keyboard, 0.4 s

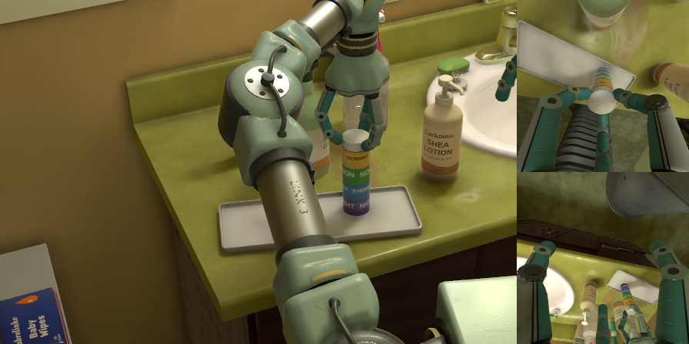R 348 597 982, 0 100 0, -100 0 -5, 142, tips 0 -82 147, 71 41 147, -71 41 147. L 109 709 1137, 0 100 0, 50 0 87, 37, tips 0 25 146, 24 -14 146, -22 -14 146. Base. Camera 853, -3 56 83, 100 6 0

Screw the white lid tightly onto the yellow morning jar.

L> f1 s1 e51 x15
